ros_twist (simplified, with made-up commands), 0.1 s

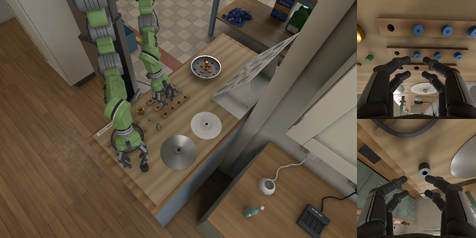R 457 -626 980, 28 -31 -91, 74 67 0, 36, tips 18 -26 146, 18 26 147, -18 26 147, -18 -26 147. L 430 -276 933, 32 -12 -94, 34 94 0, 25, tips 18 20 147, 18 -20 147, -18 -20 147, -18 20 146. Base. Camera 721 -825 1835, -18 46 -87, 92 40 2

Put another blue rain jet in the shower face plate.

right_twist: {linear: {x: 0.000, y: 0.000, z: 0.000}, angular: {x: 0.00, y: 0.00, z: 0.00}}
right_gripper: {position: 0.036}
right_thumb: {thumb_x: 0.000, thumb_y: 0.000, thumb_z: 0.000}
right_index: {index_x: 0.000, index_y: 0.000, index_z: 0.000}
right_middle: {middle_x: 0.000, middle_y: 0.000, middle_z: 0.000}
right_ring: {ring_x: 0.000, ring_y: 0.000, ring_z: 0.000}
left_twist: {linear: {x: 0.001, y: 0.000, z: -0.029}, angular: {x: 0.00, y: 0.00, z: 0.00}}
left_gripper: {position: 0.025}
left_thumb: {thumb_x: 0.000, thumb_y: 0.000, thumb_z: 0.000}
left_index: {index_x: 0.000, index_y: 0.000, index_z: 0.000}
left_middle: {middle_x: 0.000, middle_y: 0.000, middle_z: 0.000}
left_ring: {ring_x: 0.000, ring_y: 0.000, ring_z: 0.000}
cmd_vel: {linear: {x: 0.000, y: 0.000}, angular: {z: 0.00}}
